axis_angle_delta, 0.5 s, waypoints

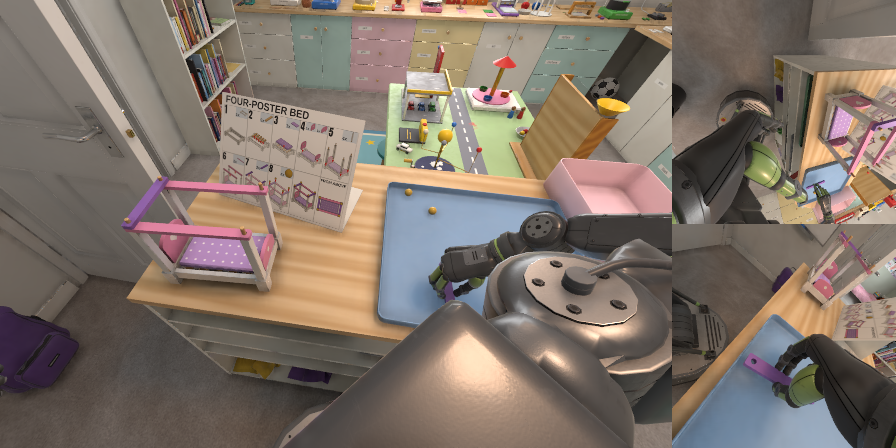R 155 -416 56, -1 0 -100, 70 71 -1, 16, tips 15 31 124, 24 61 125, 7 62 125, -10 41 59, -21 40 53. L 429 266 247, -7 -98 -18, -15 -17 97, 96, tips 15 12 123, 21 -106 124, 4 -106 125, -13 -107 122, -28 -104 102. Base. Head -37 49. Camera 81 -47 613, 52 -39 -76, -61 -80 0

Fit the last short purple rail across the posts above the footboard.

right position: 8.4 6.5 5.8; rotation: -0.28 -0.71 0.64 0.6; gripper: 0.1; thumb: 0.1 1.2 -0.3; index: -0.1 -0.5 -0.2; middle: -0.1 -0.6 -0.3; ring: 0.0 0.1 -0.3; little: 0.0 0.1 -0.1
left position: 0.1 0.0 -0.1; rotation: -0.54 0.84 0.00 0.1
